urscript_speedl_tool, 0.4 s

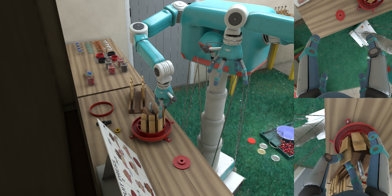R 59 672 987, 1 99 14, -96 -3 26, 2, tips 0 -7 122, 76 0 121, 0 8 123, -76 0 122. L 281 420 805, 0 100 -1, -71 0 71, 126, tips 0 73 123, 73 0 123, 0 -73 123, -73 0 123. Base. Camera 1664, -2 53 85, 100 3 0

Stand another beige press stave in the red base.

speedl(in_tool([0.004, 0.000, 0.024, 0.00, 0.00, 0.00]), a=5) # right
rq_move(255) # right
set_thumb([0.000, 0.000, 0.000]) # right
set_index([0.000, 0.000, 0.000]) # right
set_middle([0.000, 0.000, 0.000]) # right
set_ring([0.000, 0.000, 0.000]) # right
speedl(in_tool([0.000, 0.000, 0.000, 0.00, 0.00, 0.00]), a=5) # left
rq_move(0) # left
set_thumb([0.000, 0.000, 0.000]) # left
set_index([0.000, 0.000, 0.000]) # left
set_middle([0.000, 0.000, 0.000]) # left
set_ring([0.000, 0.000, 0.000]) # left
set_base([0.000, 0.000, 0.000])
